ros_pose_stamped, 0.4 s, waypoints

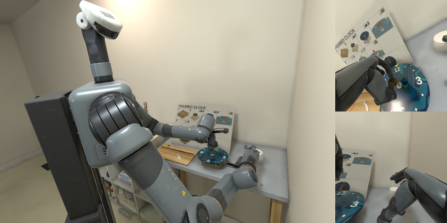R 626 1 77, 29 75 -60, 79 16 59, 96, tips 17 -13 122, 29 104 124, 6 107 125, -18 107 121. L 517 116 98, 0 -1 -100, -52 -86 1, 6, tips 17 -31 108, 25 -62 109, 6 -45 65, -13 -42 59. Base. Camera 105 -595 592, 24 92 -30, 95 -28 -11
right_pose: {position: {x: 0.6264, y: 0.0015, z: 0.0773}, orientation: {x: -0.475, y: -0.756, z: -0.442, w: 0.085}}
right_gripper: {position: 0.0960}
right_thumb: {thumb_x: 0.0168, thumb_y: -0.0131, thumb_z: 0.1217}
right_index: {index_x: 0.0289, index_y: 0.1043, index_z: 0.1241}
right_middle: {middle_x: 0.0056, middle_y: 0.1071, middle_z: 0.1247}
right_ring: {ring_x: -0.0180, ring_y: 0.1069, ring_z: 0.1214}
left_pose: {position: {x: 0.5173, y: 0.1159, z: 0.0984}, orientation: {x: 0.964, y: -0.267, z: 0.002, w: 0.004}}
left_gripper: {position: 0.0060}
left_thumb: {thumb_x: 0.0168, thumb_y: -0.0306, thumb_z: 0.1080}
left_index: {index_x: 0.0253, index_y: -0.0618, index_z: 0.1090}
left_middle: {middle_x: 0.0056, middle_y: -0.0445, middle_z: 0.0655}
left_ring: {ring_x: -0.0134, ring_y: -0.0417, ring_z: 0.0586}
base: {forward: 0.0000, left: 0.0000, turn_left: 0.000}

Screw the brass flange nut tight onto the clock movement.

right_pose: {position: {x: 0.6261, y: 0.0015, z: 0.0773}, orientation: {x: -0.475, y: -0.756, z: -0.442, w: 0.085}}
right_thumb: {thumb_x: 0.0170, thumb_y: -0.0126, thumb_z: 0.1216}
right_index: {index_x: 0.0293, index_y: 0.1060, index_z: 0.1241}
right_middle: {middle_x: 0.0056, middle_y: 0.1074, middle_z: 0.1246}
right_ring: {ring_x: -0.0176, ring_y: 0.1069, ring_z: 0.1215}
left_pose: {position: {x: 0.5197, y: 0.1144, z: 0.0925}, orientation: {x: 0.964, y: -0.267, z: 0.002, w: 0.004}}
left_gripper: {position: 0.0000}
left_thumb: {thumb_x: 0.0183, thumb_y: -0.0345, thumb_z: 0.1062}
left_index: {index_x: 0.0253, index_y: -0.0585, index_z: 0.1075}
left_middle: {middle_x: 0.0056, middle_y: -0.0445, middle_z: 0.0656}
left_ring: {ring_x: -0.0135, ring_y: -0.0421, ring_z: 0.0582}
